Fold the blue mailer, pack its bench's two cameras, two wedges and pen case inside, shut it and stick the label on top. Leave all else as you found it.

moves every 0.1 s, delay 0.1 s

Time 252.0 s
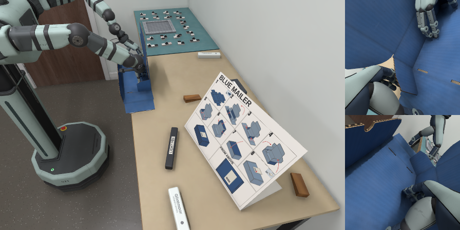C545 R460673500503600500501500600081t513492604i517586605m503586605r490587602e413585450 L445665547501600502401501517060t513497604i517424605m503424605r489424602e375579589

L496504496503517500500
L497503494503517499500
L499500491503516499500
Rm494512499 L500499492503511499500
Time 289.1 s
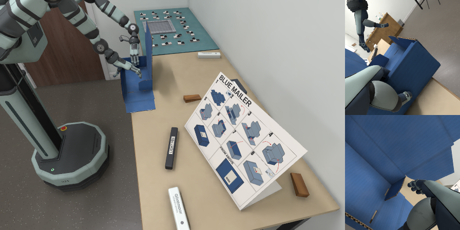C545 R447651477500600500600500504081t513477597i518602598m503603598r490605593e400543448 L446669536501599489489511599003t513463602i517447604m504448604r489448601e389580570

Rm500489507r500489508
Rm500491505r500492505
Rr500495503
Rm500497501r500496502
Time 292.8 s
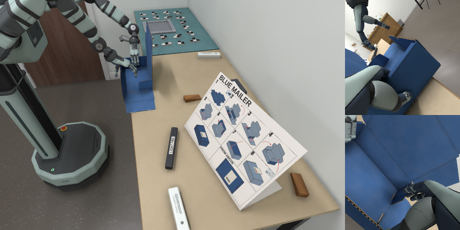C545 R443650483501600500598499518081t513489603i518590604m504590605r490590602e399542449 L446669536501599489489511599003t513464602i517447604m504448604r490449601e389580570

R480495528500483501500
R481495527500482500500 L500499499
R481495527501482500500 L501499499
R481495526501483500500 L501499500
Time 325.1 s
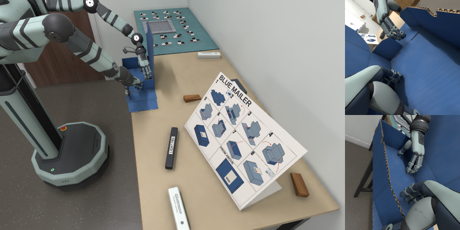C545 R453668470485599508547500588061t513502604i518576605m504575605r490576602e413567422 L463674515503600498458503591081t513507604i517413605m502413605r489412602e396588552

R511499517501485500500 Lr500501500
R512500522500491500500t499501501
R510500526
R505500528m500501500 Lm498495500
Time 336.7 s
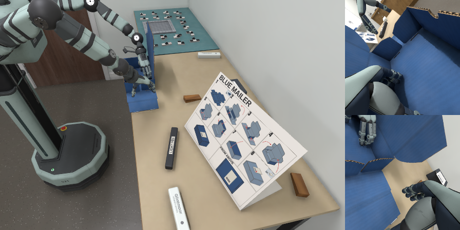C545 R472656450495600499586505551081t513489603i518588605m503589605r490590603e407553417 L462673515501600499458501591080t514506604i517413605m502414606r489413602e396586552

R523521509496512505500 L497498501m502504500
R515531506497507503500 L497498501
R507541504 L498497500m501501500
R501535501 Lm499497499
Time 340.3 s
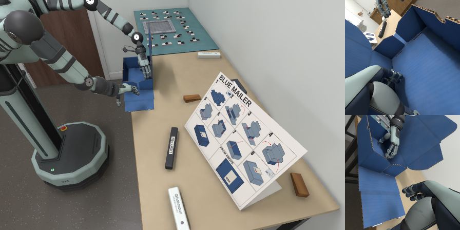C545 R451656439513598516563479575081t512489603i518588605m504590605r490590603e401555396 L462673515500600500458500591081t513508604i517413605m503414605r489413602e396584551

hold
hold
R499500501500500500500 L499500501
hold
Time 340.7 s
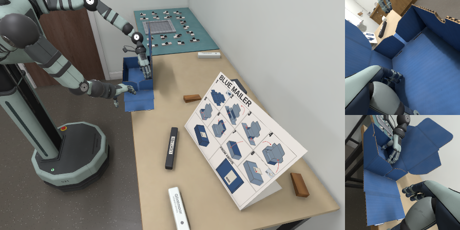C545 R449655438515597519559476577081t512489603i518588605m504590605r490590603e399556393 L462673515500600500458500591081t513508604i517413605m503414605r489413602e396584551

R499499500
hold
R499499501
hold
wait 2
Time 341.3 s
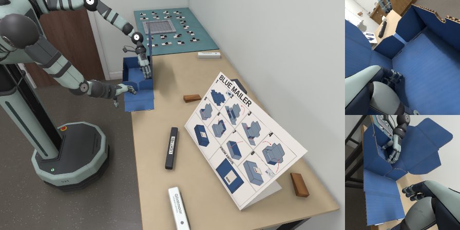C545 R449656438515597519559476577081t512489603i518588605m504590605r490590603e399556392 L462673515500600500458500591081t513508604i517413605m503414605r489413602e396585551

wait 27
R484501499505495497500 L501502505500503500500
R470504496510491494500 L502505508500506500500
R474511490513491492500 L500509505500505500500
R487519486513492492500 L499512502
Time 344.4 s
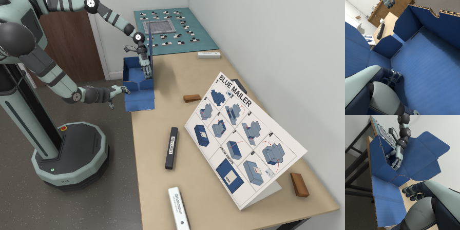C545 R442657437519594530551465579081t512489603i518588605m504590605r490590603e397560387 L463674517501600500463501593081t513508604i517413605m504412605r489413602e396588551

R497527482513494493500 L498512501
R503530479513496493500 Lm499501502
R504530480511497494500 Lr500500501
R503528485510497495500 L497511502i501500500
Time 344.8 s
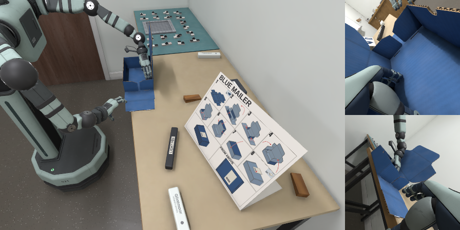C545 R441669427527582550538443573081t512489603i518588605m504590605r490590603e394588378 L464674516502600499464502593081t513509604i517413605m504413604r490413602e396591551

R503526488509497496500
R502524492507498497500 Lm498501502
R501520498505498498500 Lm498501503
R501517501503498499500
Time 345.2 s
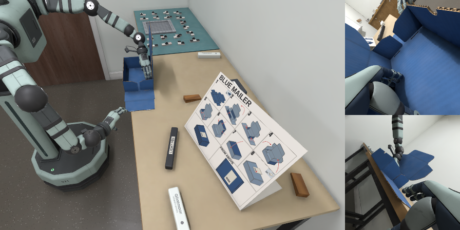C545 R442678423529575559533434568081t512489603i518588605m504590605r490590603e391606379 L464674516502600498464502593081t513509604i518413605m504413604r490413603e396591551

R501516503502498499500 Lt499498501r499499499
R502516504502498499500e487535512 Lm497500502
R503516504502498499500e483539516 Lt498498500i499500500
R501516509502499499500e487532517
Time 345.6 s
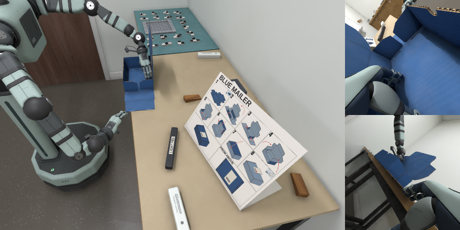C545 R443685424528573563529431566081t512489603i518588605m504590605r490590603e387622385 L464674516502600498464503593081t513508604i518413605m504414605r490413602e396591551

R498516524502500499500e497515512
R500503528502499499500e508491499
R503481517500497500500e517467484 Lt499497501
R505467507499496500500e518454479 Lm497500502
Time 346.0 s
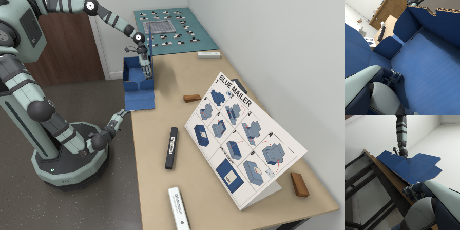C545 R442688433527570566527429565081t512489603i518588605m504590605r490590603e385628389 L463674516502600497464503593081t513509604i517413605m504413605r489413602e396591551

R506464507498495501500
R507465510497493501500
R509465513496492501500m499501500 Lr500501500
R510466517495492502500
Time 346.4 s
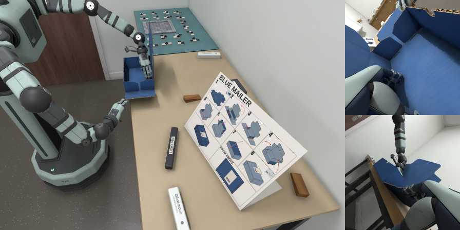C545 R445673437521573566521431569081t512489603i518588605m504589605r490590603e392609382 L464674516502600498464503593081t513508604i517413605m503413605r489412602e396591551

R510467520494493502500 Lt498498500
R509470523494493502500
R510473525493493501500m499502499 Lm499501501
R510476528493492501500
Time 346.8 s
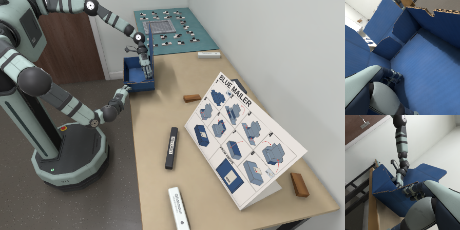C545 R448660446512578561515438577081t512489603i518587605m503589605r490590603e399592384 L464674516502600498464503593081t513508604i517413605m503413605r489413602e396591551

R511479531493491501500i500503499m500501500 Lt499497500
R511482532492491501500m501499500 Lt499496500
R512484533490492501500i500504498 Lt499495500m499501502
R511490531493493500500t500504501i500498500m500496500r500497500
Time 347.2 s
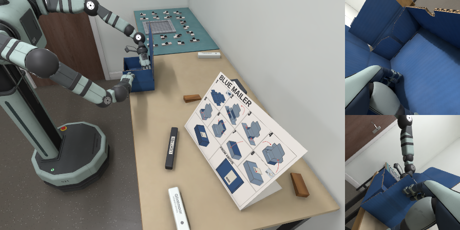C545 R453650461502586551503449586081t512489603i518588605m503590605r490590603e407579396 L464674517502600498464502593081t513507603i517413605m503412605r489413602e396591551

R508498526501494500500m500496501r500496500 Lm499502502
R506506521507494501500i500498500m500497500 Lm499503502
R506508519510494501500 Lt498496501m499504502
R506510520510494501500t500501501i500504499
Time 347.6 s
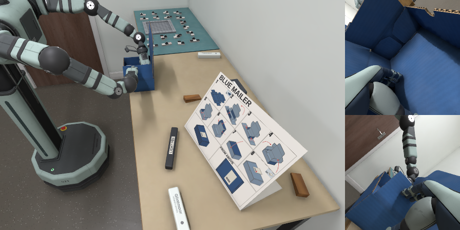C545 R456650470497583555496445583078t513492604i518582606m504585605r490586603e410584401 L464674517502600498464502593081t513506603i517413605m503412605r489413602e396591551

R506511520509493500500i500505498 Lt499496501m499503501
R504511518506494500500t500506500i500503498m499497500r500498500 Lm499503501
R502509513502496501500t500506500i500499499m500495500r500496500
R501505511500497500500t500505500i500499499 Lt499496501
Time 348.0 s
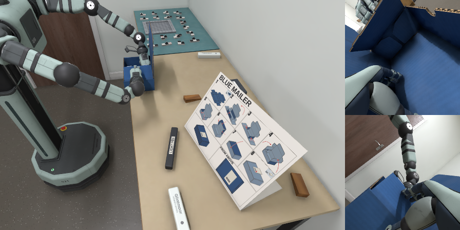C545 R458654477491577564489436576074t513496605i518582606m504583605r490585603e410603409 L464674516502600498464502593081t512507603i517413605m503413605r489413602e396591551

R501504510499498500500t500503500i500501499r500496500
R501504510499498500500i500503498r500496500
R500504510499497500500i500503498 Lt500497500
R500503508t500504500i500506498m500498500
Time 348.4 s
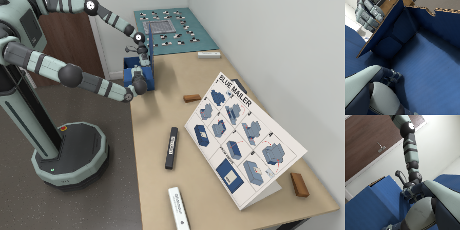C545 R458655481489577563486436576067t513500604i517579607m504579605r490580603e410607414 L464674516502600498464502593081t512507604i517413605m503413605r489413602e396591551

Rt500512501i500501500m500496501
Rt500509501i500503500r500498500 Lt500496501m499504502
Rm499497500 Lt500497501
R500500503
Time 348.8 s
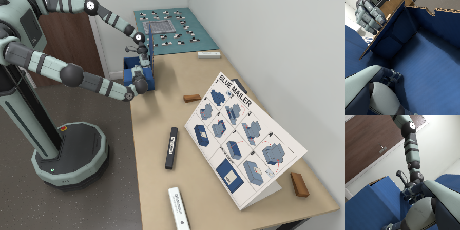C545 R458656481488577562486437576066t513501605i517580607m504578606r490578603e410609416 L464674516502600498464502593081t512507603i517413605m503413605r489413602e396591551

hold
R500501504497499499500m500498500
R500503505492499498500
R500504506489500498500
R499504506488500498500
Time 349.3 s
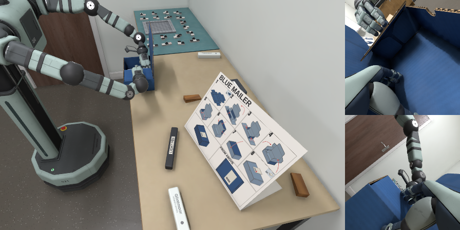C545 R458657482489581558484441579065t514502605i517580607m503577605r490577603e411606417 L464674516502600498464502593081t512507604i517413605m503413605r489413602e396591551

R499505505489500498500t499506500 Lm500504502
R500505504490500498500
R500505503491500498500 Lt501497500
R499504503492500498500
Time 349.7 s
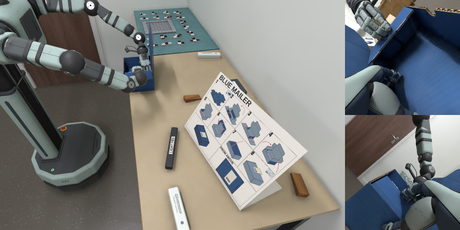C545 R458658483491589544483455588063t514504605i517581607m504576605r490577603e414596419 L464674516502600498464502593081t512507604i517413605m503413605r489413602e396591551

R499504502492500498500
R500505502492500498500t499506500i500500499m500498500r500498500 Lt501497501
R500504501493501499500 Lt501496501
Rm500497500
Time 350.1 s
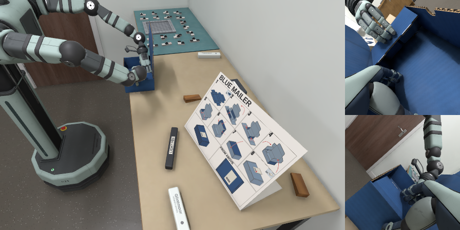C545 R458660483494594533481467592061t514505605i517580607m504576605r490577602e415589422 L464674517502600498464502593081t513507603i517413605m504413605r489413602e396591551

R500501501499500500500i500501499r499499500 Lr500499500
Rt500505500 Lm499505502
Rr500499500
R500502501497500499500
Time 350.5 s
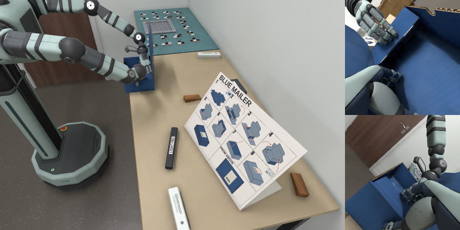C545 R458660483494595530482470593058t513506605i517578607m504575605r489575602e415587423 L464674517502600498464502593081t513506603i517413605m504413605r489413602e396591551

R500505500492500498500
R500506500488500498500t500505500i500502499m500498500r500499500
R501506500487500498500i500501499m500497500
R501506500488500498500t500504500i500501499m500497500r500498500
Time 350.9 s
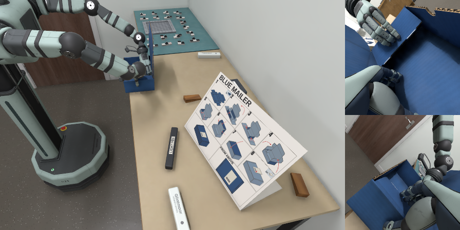C545 R458662483496598520481480596055t513508605i517577607m504574605r490574602e415582427 L464674517502600498464502593081t513506603i517413605m504413605r489413602e396591551

R500506499490500498500i500501499m500497500
R500506499491501498500i500501499m500497500r500498500
R501505499491501498500t499503499i500501498r500498500 Lm499506502
R501505500491500498500m500498500
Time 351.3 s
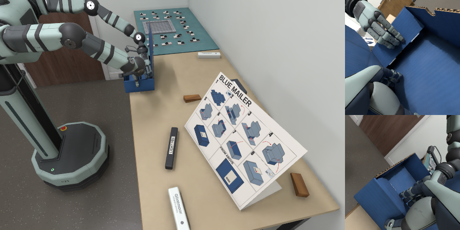C545 R458664482500600503481497598049t514512605i517575608m504572605r490572602e415576435 L464674517502600498464502593081t513506603i517413605m503413605r489412602e396591551

R501505500491500498500t500502500m500498500
R501504498492500498500r500499500
R500503498495500499500
R500503497
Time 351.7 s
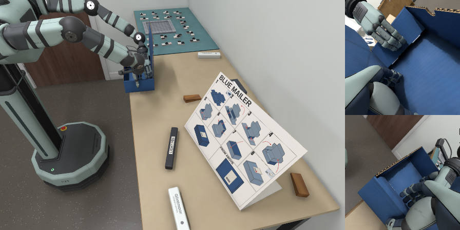C545 R458666482502600491481509598047t513514604i517576606m504571605r490571602e414574439 L464674517502600498464502593081t513506603i517413605m503413605r489412602e396591551

R501504496498500500500
R502504496500499500500 Lm499507502
R504502497505499501500
R505502497509499502500t500504499i500497500m500495500
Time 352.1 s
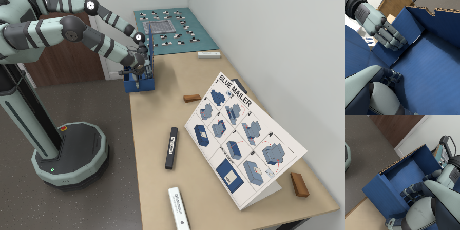C545 R458667481502599490480510597047t513514605i517576606m504571605r490571602e414575439 L464674517502600498464502593081t513506603i517413605m503413605r489412602e396591551

R506502497510498503500i500496500r500496500
R506502497509498503500
R506502497509499502500t500502500i500497500m499494500r500496500
R505502498508499501500t500502500m499494500r500497500 Lm499507502
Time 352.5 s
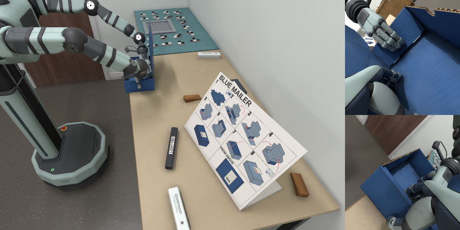C545 R461667480499600503478496597042t513518604i517573606m504570605r490568603e416583433 L464674517502600498464502593081t513506603i517413605m503413605r489412602e396591551

Rt500502500i500498500m500494500r500499499
Rt500503500i500498500m500494500r500499499
R501500499i500498500r500499500
R501500499t500502500i500498500m500494499
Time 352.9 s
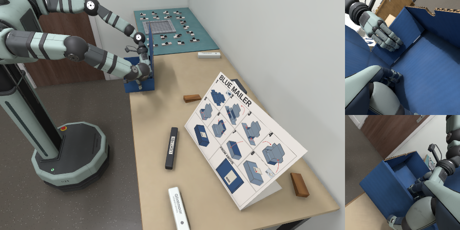C545 R462668479498599510477489597037t513520604i517571606m504567606r490566602e415589430 L464674517502600498464503593081t513506603i517413605m503413605r489412602e396591551

Rt500502500i500497500m500493499 Lm499508502
Rt500503500r500499500
Rt500504499i500497499m500493499r500499500
Rt500506499i500496499m500492499r500498500
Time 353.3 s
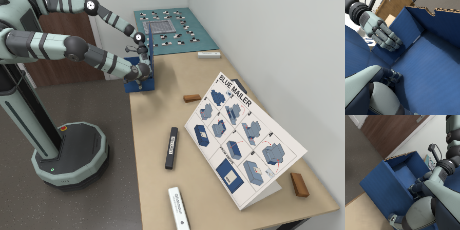C545 R462668479498599510477489597031t514523604i517568606m504565606r490565602e415589430 L464674516502600498464503593081t513506603i517413605m503413605r489412602e396591551

R500501501498501500500t499492501i501495500m500497500
R500503502496501499500m500498499
R500505503494500498500t499490501
R500506504493500498500t500496500 Lt501496501
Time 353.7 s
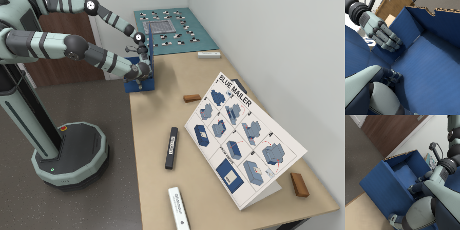C545 R462669480499600506478493597033t513518604i518564606m504563605r490564602e416587432 L464674516502600498464503593081t513507603i517413605m503413605r489412602e396591551

R500505503494500499500t500504500i500499500r500496500
R500504502496500500500m500501500r500495500
R500503500498500500500r500495500
R500503500498500499500t500504500r500495500 Lt501497501
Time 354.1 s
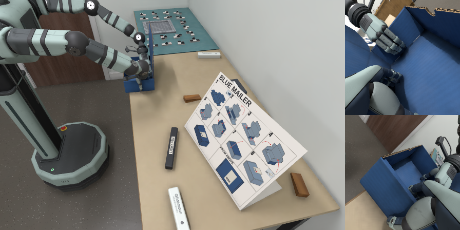C545 R462670481500600499477501597032t513519604i518564606m504563605r490561602e415586435 L464674516502600498464503593081t513507603i517413605m503413605r489412602e396591551

R500503500498500499500t500504500r499500500
R500503500498500500500t500499500r500499500
R500503500498500500500t501513496i499491498m500497499r500497499
R500503500498500500500t502526490i499484496m500492498r500495499 Lt501497500
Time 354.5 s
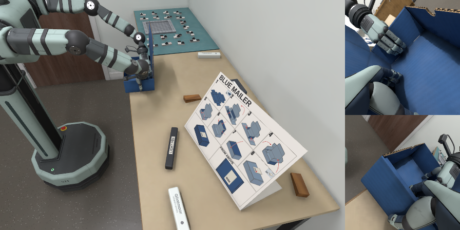C545 R462671481501600497477503597030t513521605i518563606m504563605r489559602e415586436 L464674516502600498464503593081t513507604i517413605m503413605r489412602e396591551

R500503500498500499500t504535483i499478493m500490497r500494498
R499503501498500499500t504533484
R499503501502500501500t504533484m500492498r501494499
R499501500510500503500 Lt501497501
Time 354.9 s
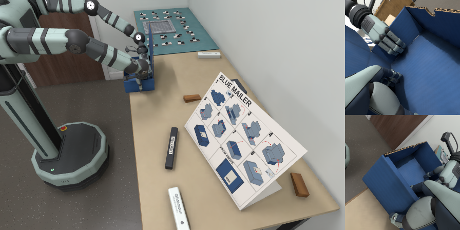C545 R462672480502600494477506597021t513525603i517559604m504559603r489556601e415585438 L464674516502600498464503593080t513506603i517413605m503413605r489412602e396591551

R499500500515500504500t504530485i500484495 Lt501496501
R499499502517499504500
R499497503517499504500t504527487i500483495m500494499r500497500 Lm500505502
R499496502517499504500i499485495 Lm500502502
